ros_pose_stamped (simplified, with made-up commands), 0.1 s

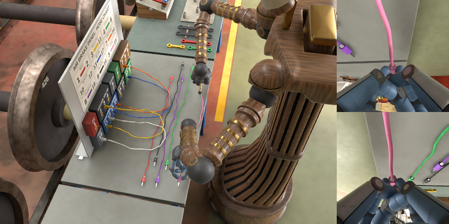R 430 -295 68, 5 -57 -82, 76 -52 40, 0, tips 0 28 134, -29 2 101, 4 16 174, -17 -4 175. L 425 441 69, 4 57 -82, -75 -52 -40, 0, tips 0 -28 135, -30 -2 100, 4 -16 175, -15 4 175. Base. Camera 221 1337 1705, 17 -62 -77, -98 -22 -4
right_pose: {position: {x: 0.4304, y: -0.2945, z: 0.0675}, orientation: {x: 0.866, y: 0.403, z: -0.103, w: 0.279}}
right_gripper: {position: 0.0000}
right_thumb: {thumb_x: 0.0000, thumb_y: 0.0281, thumb_z: 0.1338}
right_index: {index_x: -0.0293, index_y: 0.0021, index_z: 0.1007}
right_middle: {middle_x: 0.0041, middle_y: 0.0157, middle_z: 0.1736}
right_ring: {ring_x: -0.0167, ring_y: -0.0038, ring_z: 0.1746}
left_pose: {position: {x: 0.4254, y: 0.4414, z: 0.0687}, orientation: {x: -0.866, y: 0.399, z: 0.105, w: 0.282}}
left_gripper: {position: 0.0000}
left_thumb: {thumb_x: 0.0000, thumb_y: -0.0281, thumb_z: 0.1348}
left_index: {index_x: -0.0295, index_y: -0.0019, index_z: 0.1003}
left_middle: {middle_x: 0.0038, middle_y: -0.0162, middle_z: 0.1746}
left_ring: {ring_x: -0.0150, ring_y: 0.0044, ring_z: 0.1747}
base: {forward: 0.0000, left: 0.0000, turn_left: 0.000}

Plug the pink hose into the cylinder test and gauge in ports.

right_pose: {position: {x: 0.4520, y: -0.2888, z: 0.1101}, orientation: {x: 0.847, y: 0.442, z: -0.095, w: 0.281}}
right_thumb: {thumb_x: 0.0000, thumb_y: 0.0339, thumb_z: 0.1221}
right_index: {index_x: -0.0254, index_y: 0.0000, index_z: 0.1139}
right_middle: {middle_x: -0.0049, middle_y: 0.0036, middle_z: 0.1665}
right_ring: {ring_x: -0.0044, ring_y: 0.0041, ring_z: 0.1672}
left_pose: {position: {x: 0.4492, y: 0.4229, z: 0.1109}, orientation: {x: -0.848, y: 0.437, z: 0.093, w: 0.286}}
left_thumb: {thumb_x: 0.0000, thumb_y: -0.0345, thumb_z: 0.1220}
left_index: {index_x: -0.0255, index_y: 0.0000, index_z: 0.1130}
left_middle: {middle_x: -0.0041, middle_y: -0.0038, middle_z: 0.1670}
left_ring: {ring_x: -0.0031, ring_y: -0.0031, ring_z: 0.1673}
